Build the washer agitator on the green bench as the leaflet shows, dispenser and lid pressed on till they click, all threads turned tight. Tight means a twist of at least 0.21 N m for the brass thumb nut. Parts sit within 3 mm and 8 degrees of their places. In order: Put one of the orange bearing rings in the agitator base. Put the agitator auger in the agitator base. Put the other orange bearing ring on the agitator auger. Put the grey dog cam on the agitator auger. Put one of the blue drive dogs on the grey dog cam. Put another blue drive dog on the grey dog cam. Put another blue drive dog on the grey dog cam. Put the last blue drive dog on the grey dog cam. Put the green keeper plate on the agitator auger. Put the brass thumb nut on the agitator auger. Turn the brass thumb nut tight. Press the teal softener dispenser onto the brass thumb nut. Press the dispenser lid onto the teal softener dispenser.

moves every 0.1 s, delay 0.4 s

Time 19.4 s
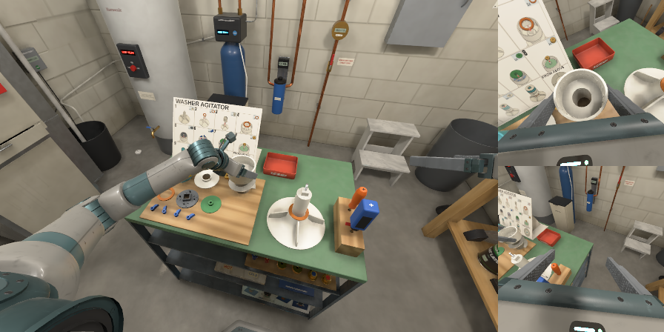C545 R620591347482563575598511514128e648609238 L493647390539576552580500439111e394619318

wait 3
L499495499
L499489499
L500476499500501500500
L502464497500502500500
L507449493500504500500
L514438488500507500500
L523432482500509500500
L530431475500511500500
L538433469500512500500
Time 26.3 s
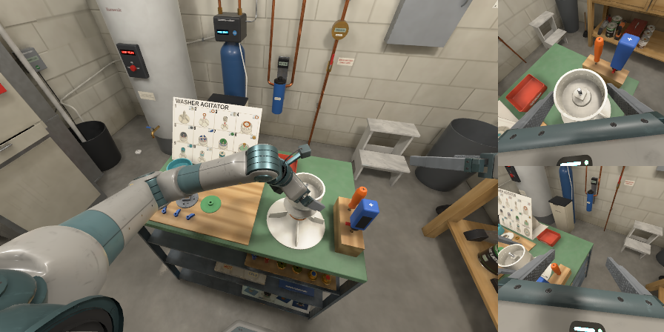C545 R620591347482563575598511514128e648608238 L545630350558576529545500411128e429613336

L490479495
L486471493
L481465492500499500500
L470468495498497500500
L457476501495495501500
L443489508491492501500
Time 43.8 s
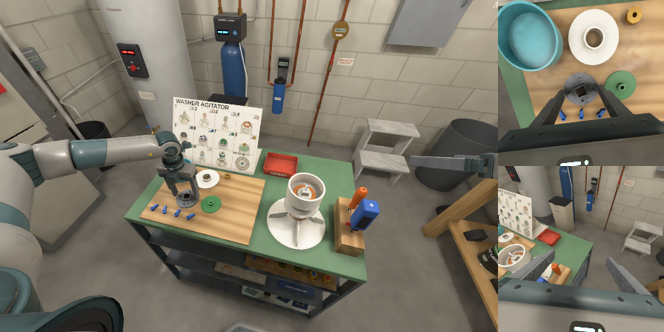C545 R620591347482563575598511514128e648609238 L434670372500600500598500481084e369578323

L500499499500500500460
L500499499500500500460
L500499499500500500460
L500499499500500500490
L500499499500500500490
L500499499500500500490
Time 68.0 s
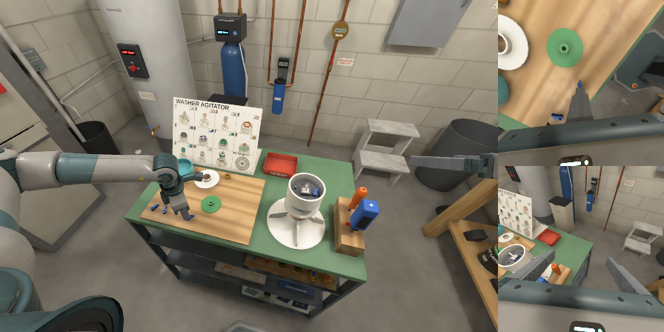C545 R620591347482563575598511514128e648609239 L439671349500600500546500411000e364577318

hold
hold
L499501500
hold
hold
L500499499
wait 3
L500499499500500500522
hold
hold
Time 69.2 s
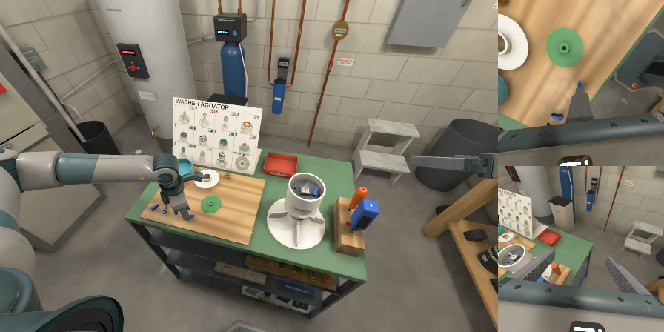C545 R620591347482563575598511514128e648609238 L439670349500600500546500411000e364577318

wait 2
L499497500
L499493500
L499486500
L500483499
L500484499
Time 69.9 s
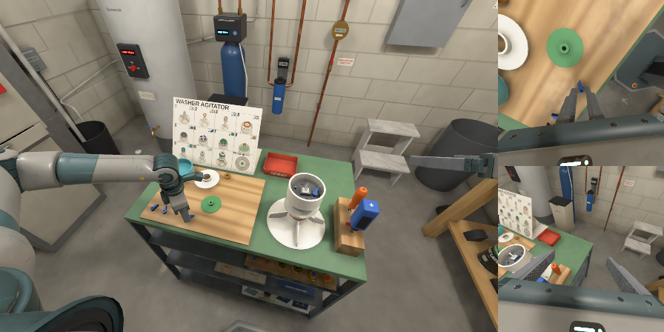C545 R620591347482563575598511514128e648609238 L439670349500600500546500411022e364576318

L499488498
hold
hold
hold
hold
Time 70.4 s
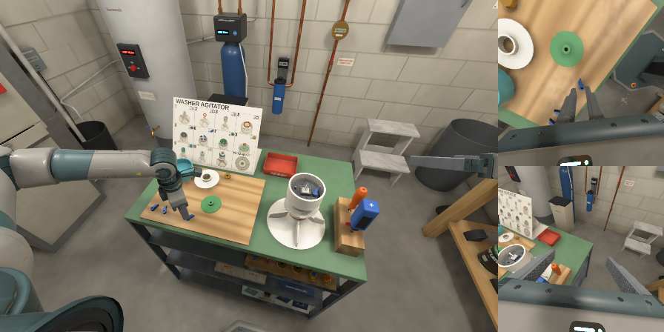C545 R620591347482563575598511514128e648609239 L439665349500600500546500411022e363574318

hold
hold
L500498499
hold
hold
L500499499
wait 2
L499503498500502500500
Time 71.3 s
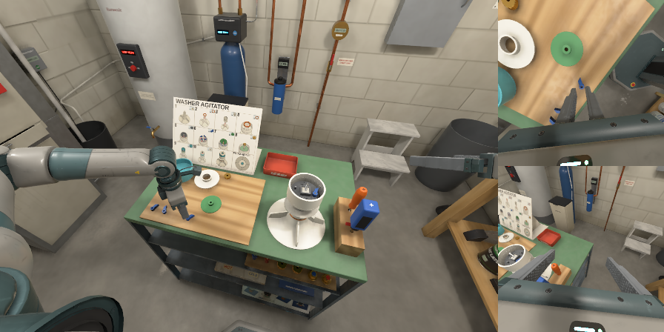C545 R620591347482563575598511514128e648609239 L439664349500600500546500411022e363574318

L499508498500503500500
L498514497500504500500
L498517497500503500500
L498515497
L499511498500501500500
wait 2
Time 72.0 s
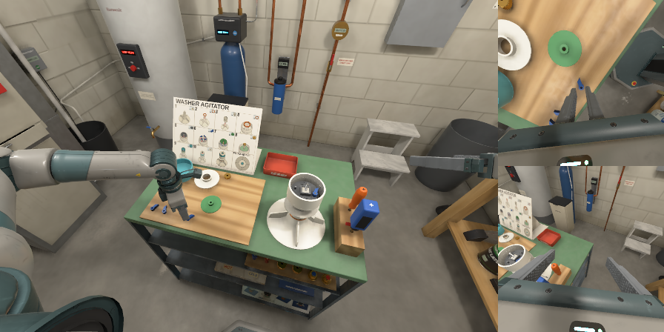C545 R620591347482563575598511514128e648609239 L439668349500600500543500410022e363575318

hold
L500500499500500500478
hold
hold
hold
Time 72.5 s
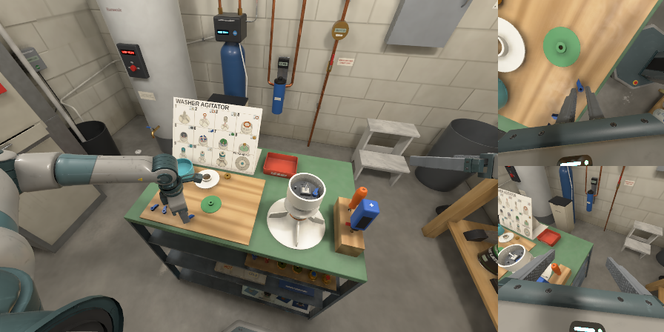C545 R620591347482563575598511514128e648609239 L438671348500600500542500409022e364577318

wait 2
L499494499
L500488499500501500500
L503475500500505500500
L509463500500512500500
L523451500500523500500e511482517
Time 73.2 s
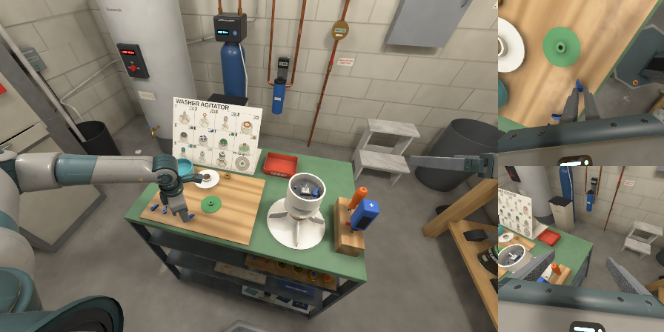C545 R620591347482563575598511514128e648609238 L439671348500600500542500409013e364577318

L538445501500534500500
L554444501500545500500
L564445502500554500500
L569450501499560500500
L572453502500564500500e566478548
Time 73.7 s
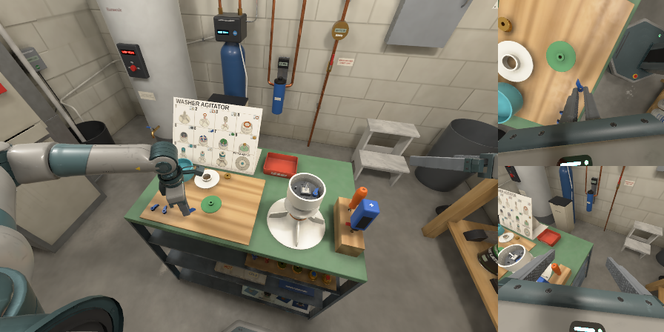C545 R620591347482563575598511514128e648609239 L445655349500600500520500402013e366571322

L573458502500566500500
L574461502500567500500
L575464502500567500500
L577466502500567500500
L579469502500565499500
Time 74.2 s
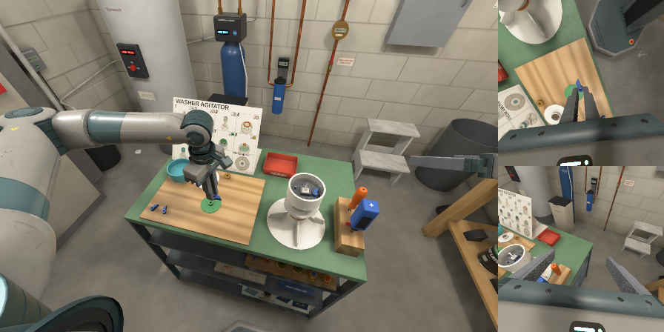C545 R620591347482563575598511514128e648609238 L474633350500600500436500423013e390562342

L580471502500563499500
L579476502500557499500
L575481502501549499500
L565490501501538499500e565493502
L552498501501528499500e552495498
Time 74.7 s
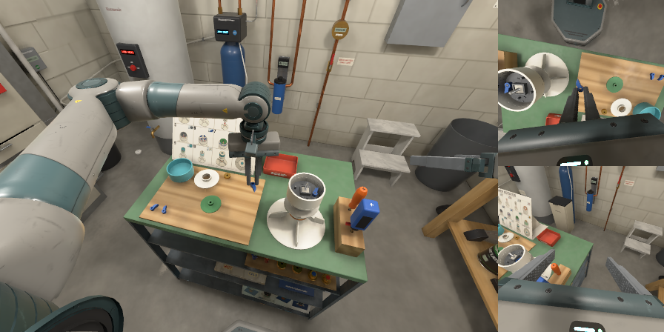C545 R620591347482563575598511514128e648608238 L508619352499600499401499512013e424555354

L533505501501517499500e533501499
L516508501501510499500
L505506500
hold
hold
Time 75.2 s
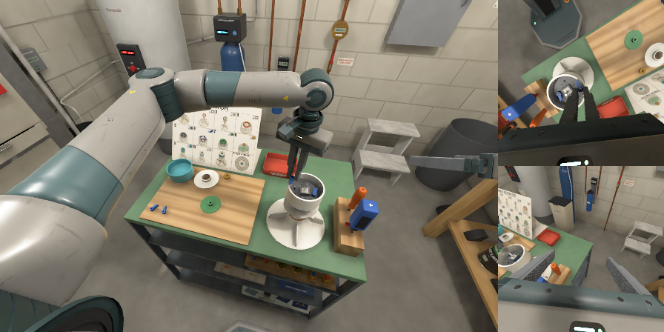C545 R619591346482563575598511514128e647609238 L535615353499600499422500563013e450552355

hold
hold
hold
L498499500
L497499500
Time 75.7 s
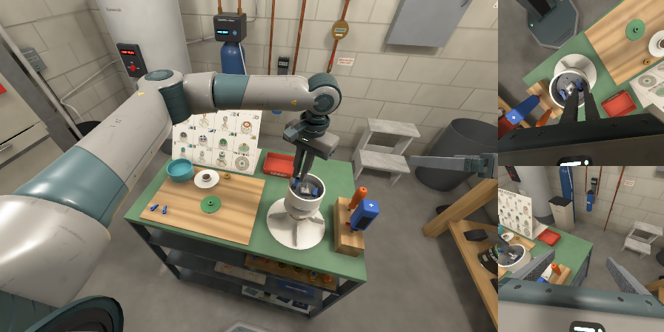C545 R619591346482563575598511514128e648609238 L537617353500600500425500566013e452553355

hold
hold
hold
L499501499
L499503499
L500507499
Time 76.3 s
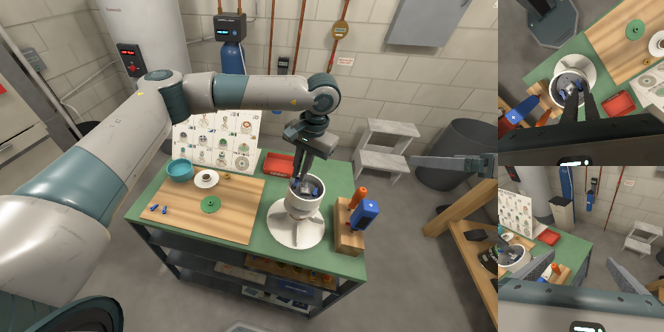C545 R619591346482563575598511514128e647609238 L537617353500600500424500566013e451553355

L500509499500501500500
L499511499
L498512499
L498511499
L498510499
L498508499
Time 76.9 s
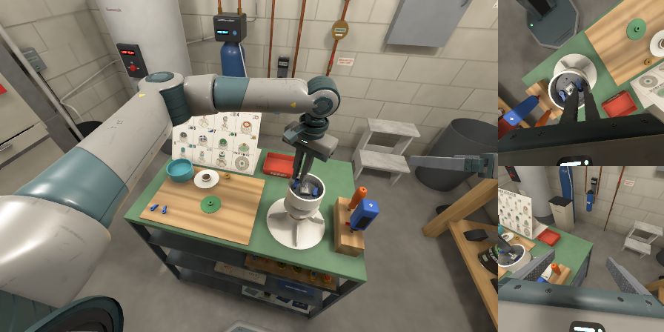C545 R619591346482563575598511514128e647609238 L537620353500600500425500566013e452555355

L498506500
L499504500
L499503499
hold
hold
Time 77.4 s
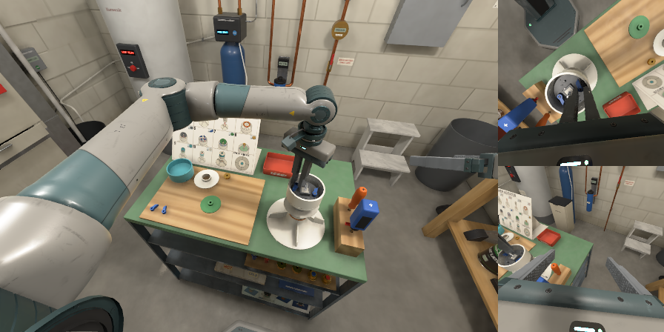C545 R619591346482563575598511514128e647609238 L537624353499600500425500566013e452557355

hold
L499499499500500499509
hold
L499499499500500500510
L499499499500500500503
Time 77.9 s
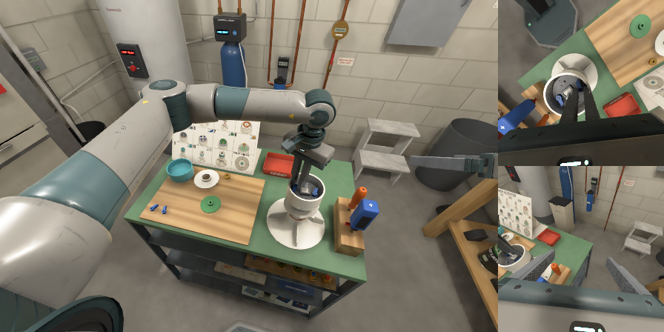C545 R619591346482563575598511514128e647609238 L537626353500600500425500566013e452558355

hold
hold
hold
hold
hold
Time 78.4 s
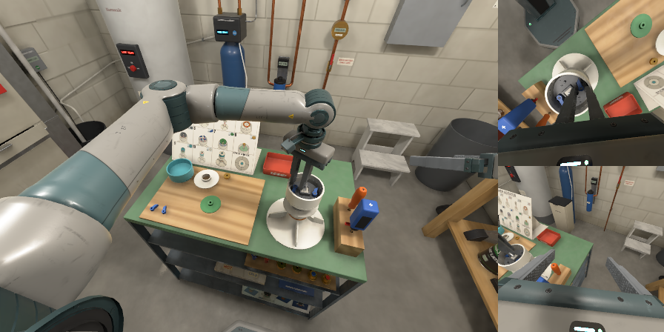C545 R619591346482563575598511514128e647609238 L537626353500600500425500566017e451558355

hold
L499496499
L499491499
L500482499
L497476498
L482475499500498500500
L463481499500497500500
L443491500500495500500
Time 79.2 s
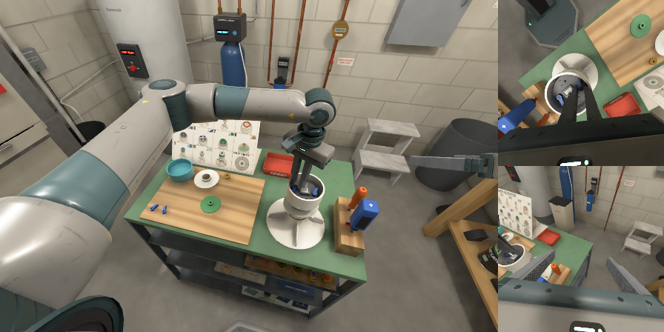C545 R619591346482563575598511514128e647609238 L537624353500600500425500566017e452557355

L429500500500493500505
L420507500500491500500
L417511500500490500500
L415514499499489501500
L415517499499488501500
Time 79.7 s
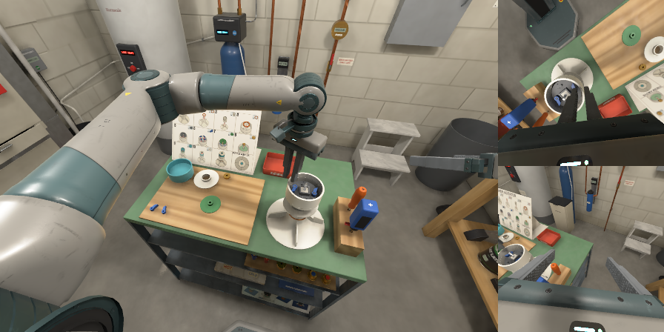C545 R619591346482563575598511515128e647609238 L524617353500600500422500563018e435553356

L415519499499487501500e422507471
L415521500500487501500
L416523500500487501500
L417525499499487501500
L418527500499487500500
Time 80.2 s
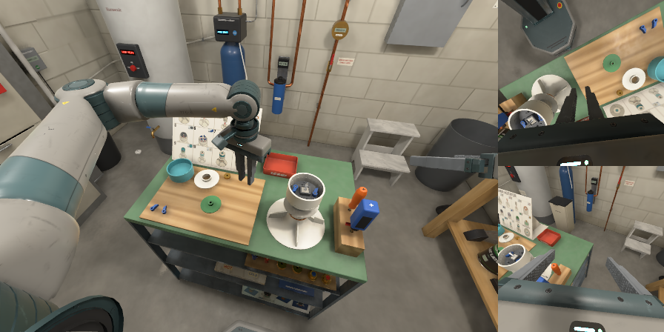C545 R620591346482563575598511515128e648609238 L489622353501600500413500550022e400557347

L419529500500487500500
L421533500500488501500
L423536499500489501500
L429541500500490501500e461501454
L435545500501491500500
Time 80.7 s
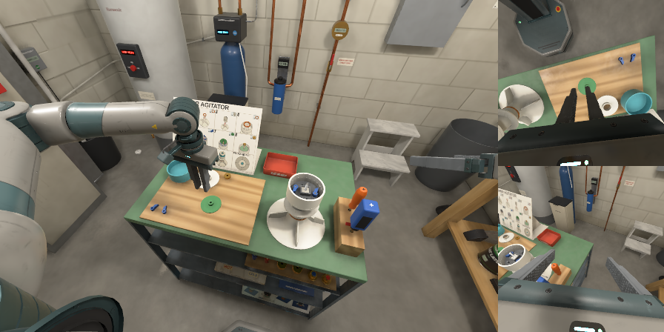C545 R620591347482563575598511515128e648609238 L453633353501600500405501532022e369561327

L449546500501492500500
L463544499501494501500
L479535499
L490525499500498501500
L497513499
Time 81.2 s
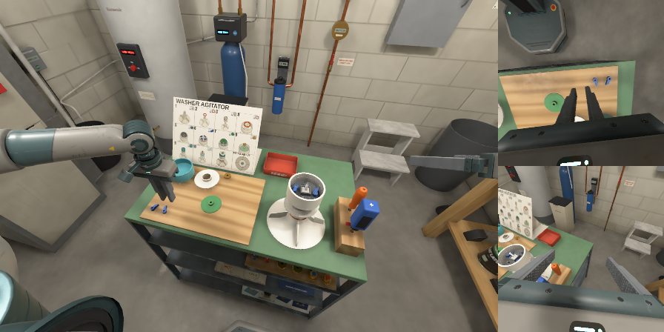C545 R620591347482563575598511515128e648609239 L423651354501600500401501517022e353563307

L499505499
hold
hold
hold
hold
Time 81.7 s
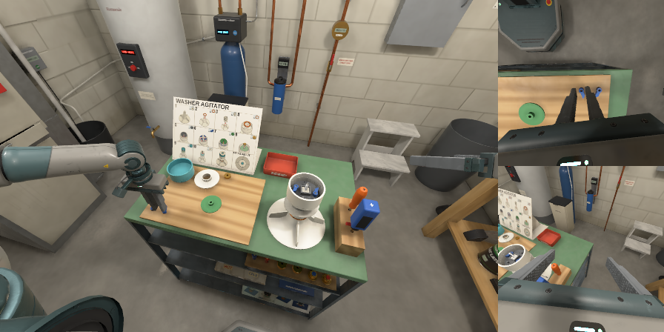C545 R620591347482563575598511514128e648609239 L415663354500600499401500512022e352565305

L501499499
L502499499
hold
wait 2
L500503499
L500508500
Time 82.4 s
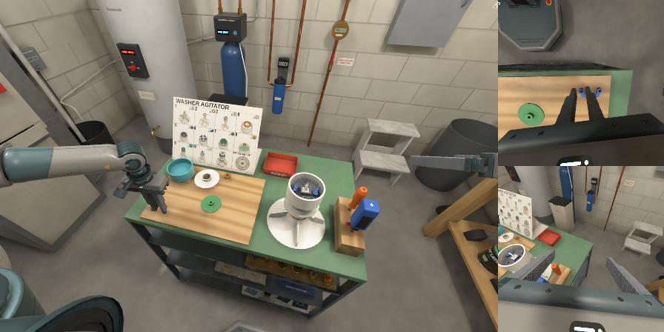C545 R620591347482563575598511514128e648609239 L415663354500600499401500512022e352565306

L500514500
L500517501501501500500
L500515500
L499510500
L499505499
hold
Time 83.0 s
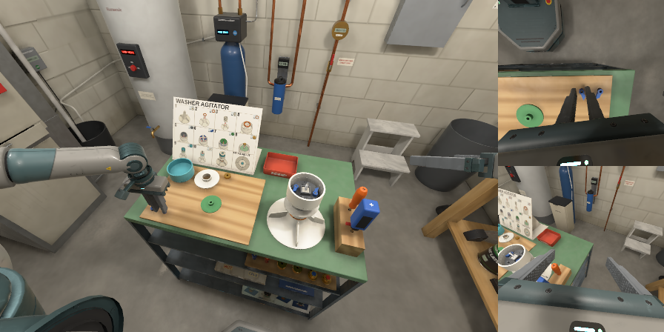C545 R620591347482563575598511514128e648609239 L415667354500600499401500512022e353567307

hold
hold
L500499499500500500478
hold
hold
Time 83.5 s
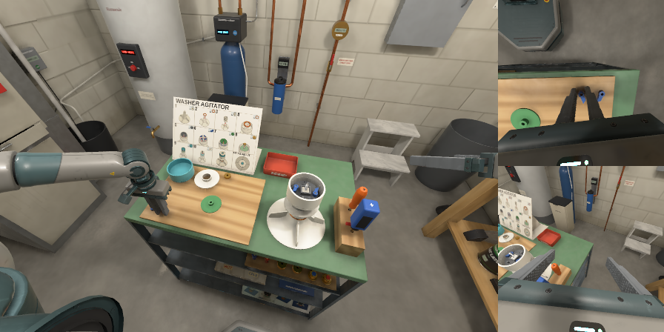C545 R620591347482563575598511514128e648609239 L415671354500600500401500513022e353568307

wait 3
L500495499
L502490499
L508481499500499500500
L517474499500498500500
L534467499500496500500
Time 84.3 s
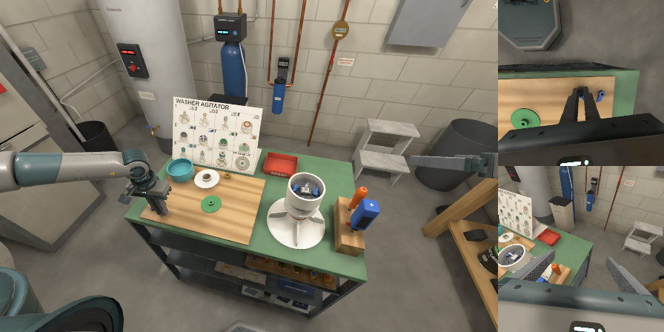C545 R620591347482563575598511514128e648609239 L415671354500600500401500513013e353568307

L550463499499494500500e520496529
L564460499500491500500
L571459499500489500500
L576459498500488500500
L578459498499487500500
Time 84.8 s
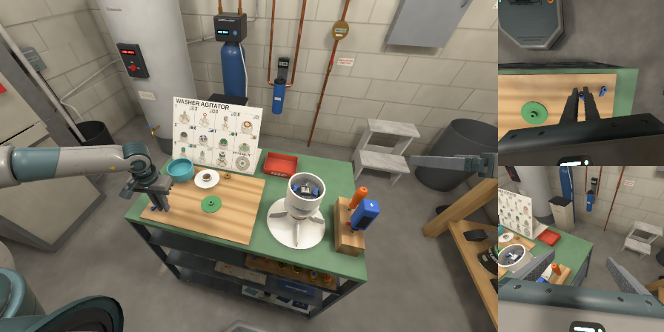C545 R620591347482563575598511514128e648609239 L423661354500600500400500509013e356567311

L578460498499486500500e559494551
L579461498500485499500e563491548
L579462498500484499500
L580463498500484499500
L580464498500484500500
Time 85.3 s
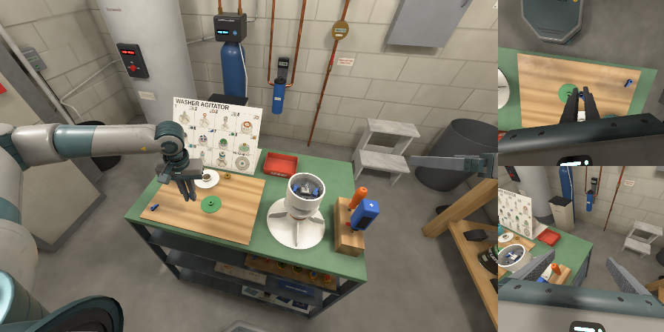C545 R620591347482563575598511514128e648609239 L454644354499600500400499492013e376566332

L580466498500484500500
L581467498500484499500
L581469498501485499500e580484519
L581471498501486499500e582482514
L582473498501487499500
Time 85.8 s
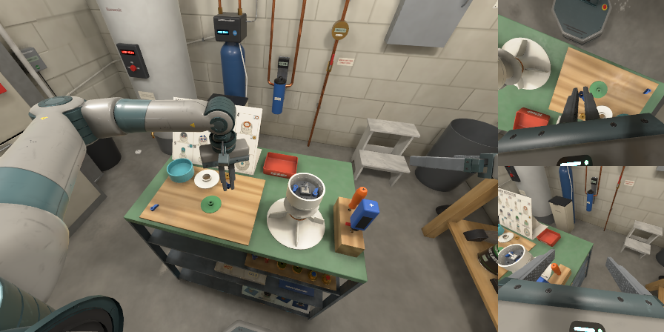C545 R620591347482563575598511514128e648609238 L489628354499600500405499469013e408561350

L579479498500488499500
L575484499500490499500
L562496498501492499500
L547505499501495499500
L528511499501497499500
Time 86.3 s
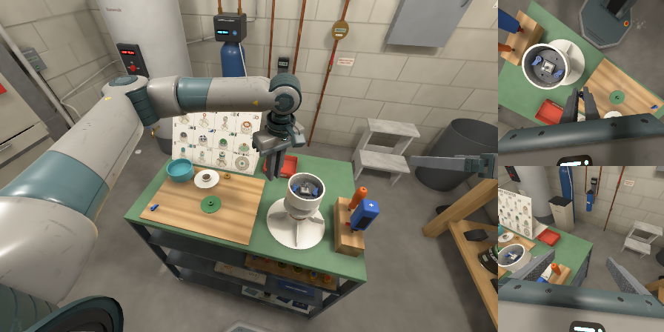C545 R620590346482563575598511514128e648608239 L524614354499600500414499449013e443553356

L513512500
L503508500501499499500
hold
hold
hold
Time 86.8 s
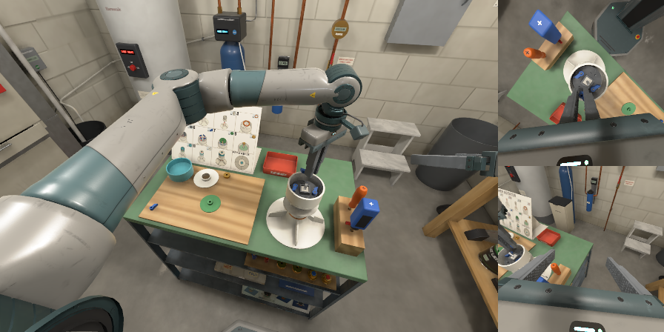C545 R619590347482563575598511514128e647608239 L547614354499600499420499441013e462553354

hold
hold
hold
L497499499
hold
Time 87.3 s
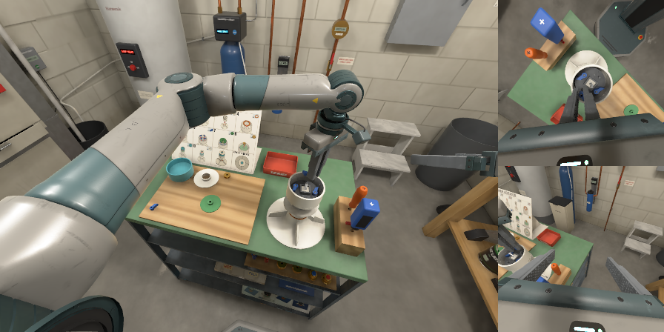C545 R619590346482563575598511514128e648608239 L548616354500600500420500440013e462553354

hold
hold
L498501499
L498503499
L498507499
L498510499
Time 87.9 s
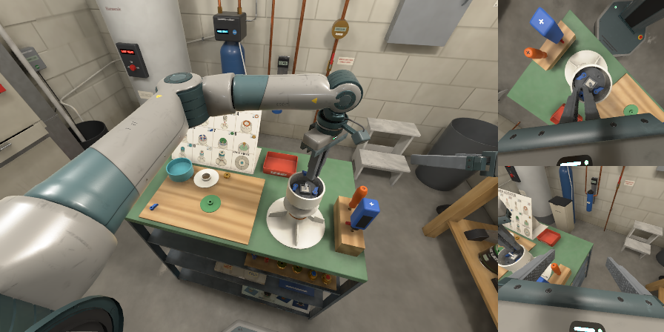C545 R619590346482563575598511514128e648608239 L547616354500600500420500440013e462553354

L498512499
L498512499
L499510499
L499509500
L500507500
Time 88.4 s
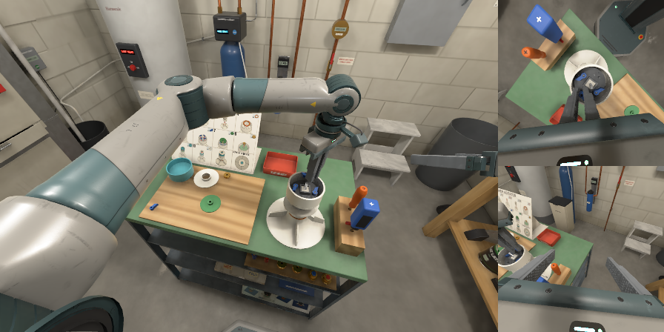C545 R619590346482563575598511514128e648608239 L547619354500600500420500440013e462556354

L499507499
L499505499
L498503499
hold
L498500499
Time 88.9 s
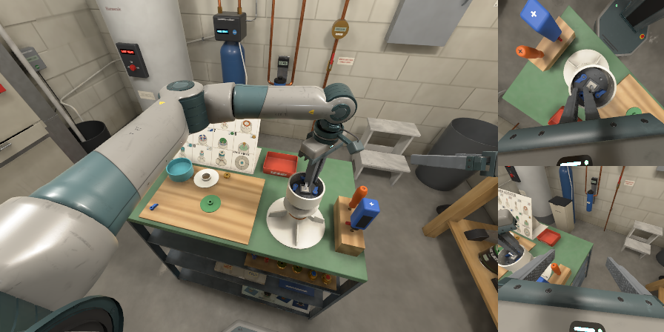C545 R619590346482563575598511514128e648608239 L547623354500600500420500440013e462558354

hold
L499499499
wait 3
L499499499500500500510
L499499499500500500504
L498499498
hold
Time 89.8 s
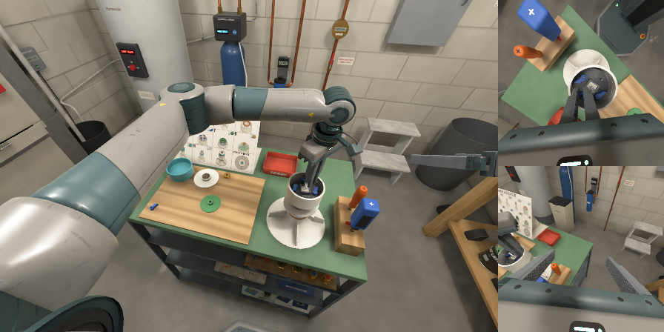C545 R619590346482563575598511514128e648608239 L547625354500600500420500440013e462559354

hold
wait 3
L499496499
L499491499
L499483498
L496477498500499500500
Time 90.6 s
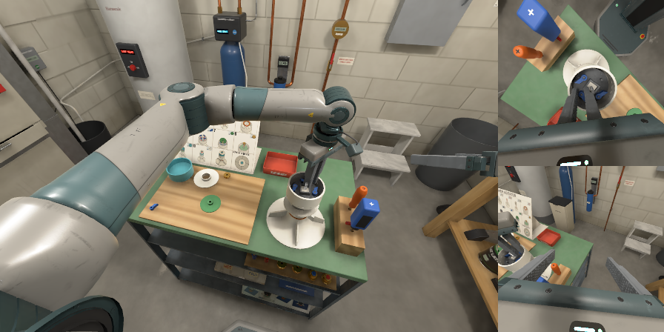C545 R619590346482563575598511514128e648608239 L547625354500600500420500440017e462559354

L485472498500497500500
L471472499500494500500
L452481499500490500500
L438493501500487500505
L427504502500483500500
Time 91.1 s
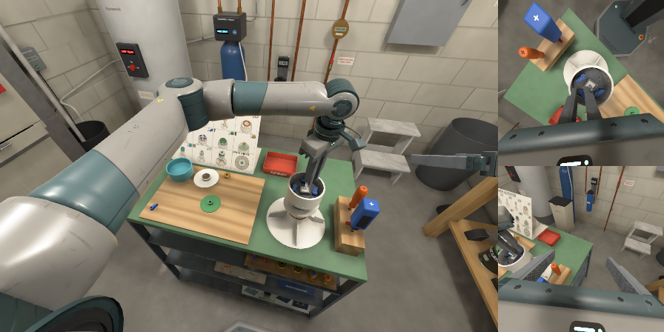C545 R619590346482563575598511514128e648608239 L546618354500600500421500439017e460555354

L421511502499480500500
L419516501499477500500
L419519501499475500500
L419521501499473501500
L419521502499472501500
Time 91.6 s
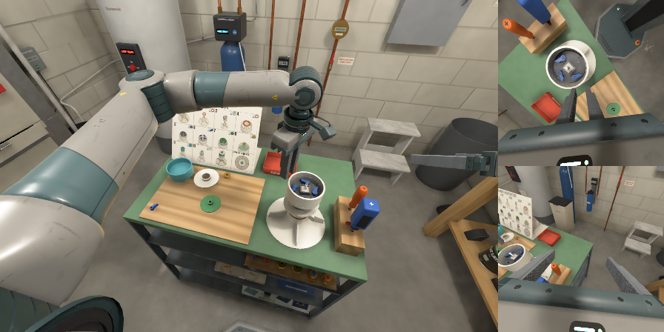C545 R619590346482563575598511515128e648608239 L520615354500600501435501424022e435554355

L420523502499471501500
L420523502500470501500e428510468
L421525501500470500500e431509463
L421525502500470500500e432508458
L422527502500471500500e437508455
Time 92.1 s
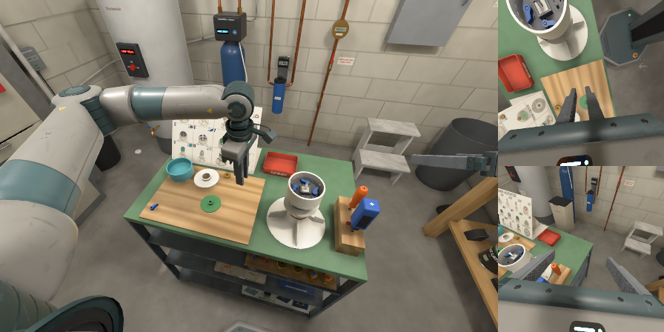C545 R620590346482563575598511515128e648608239 L486624355500600500470500405022e401560347

L422527502500471501500e441504453
L423528502500472501500
L423529502500473501500
L424530502500474500500
L425532502500476500500
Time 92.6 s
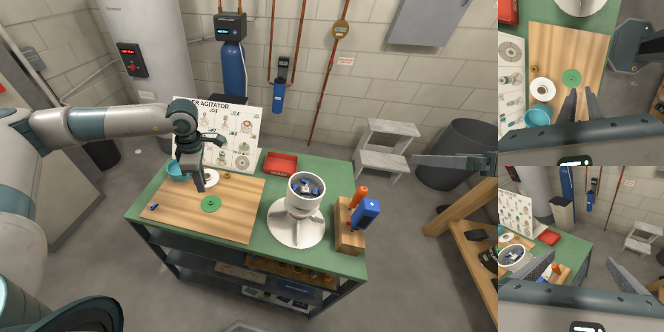C545 R620590347482563575598511515128e648608239 L453636356501600500514500401022e372563329

L428533502500478500500
L432534501501481501500
L443532501501485501500
L455529501501489501500
L471523500500493500500
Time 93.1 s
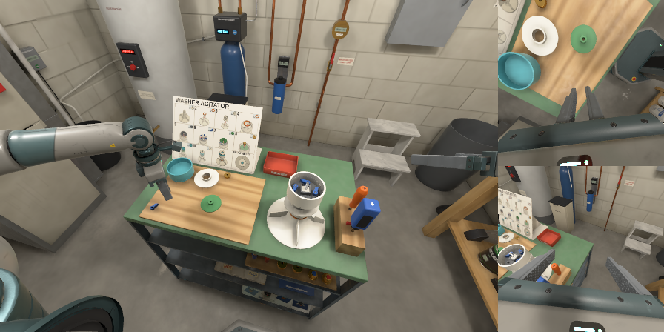C545 R620590347482563575598511515128e649608239 L420649357501600499551499414022e353564307

L484517500500496500500
L493509499
L498503499501499501500
hold
hold
